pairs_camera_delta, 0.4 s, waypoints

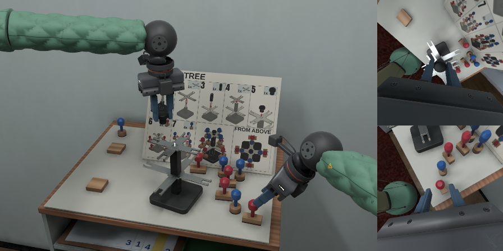R 185 176 984, -47 58 66, 54 -40 74, 43. L -70 -28 1060, 1 88 48, 93 -19 32, 28. Camera 726, -1 -88 -48

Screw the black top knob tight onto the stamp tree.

R: position x=+0 y=+0 z=+0 | L: position x=+33 y=+41 z=-32 rotation rx=-0.3 ry=-9.1 rz=-5.1 grip=-28
